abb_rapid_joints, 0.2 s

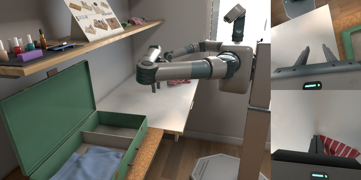R joints 83 47 -95 94 -96 80 8, 634 -312 39, -1 0 -100, 63 -77 -1, 2. L joints 95 50 -85 125 98 -94 75, 488 226 207, 0 -3 -100, 0 100 -3, 58. Torso joints 688. Base. Camera -111 1386 738, 51 -77 -38, -85 -53 -7
T_ROB_R: MoveAbsJ [82.5,47.3,-94.5,93.6,-95.6,80.4,7.7], vmax, fine, tool0;
T_ROB_R: g_MoveTo 1.6;
T_ROB_L: MoveAbsJ [95.0,50.4,-85.2,125.2,97.9,-93.6,75.4], vmax, fine, tool0;
T_ROB_L: g_MoveTo 57.8;
Set_torso [688.2];
Set_base [0.0,0.0,0.0];

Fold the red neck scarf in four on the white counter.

T_ROB_R: MoveAbsJ [82.3,41.4,-93.8,89.8,-95.9,80.9,16.8], vmax, fine, tool0;
T_ROB_R: g_MoveTo 0.0;
T_ROB_L: MoveAbsJ [94.8,50.9,-85.1,125.5,98.0,-93.4,75.2], vmax, fine, tool0;
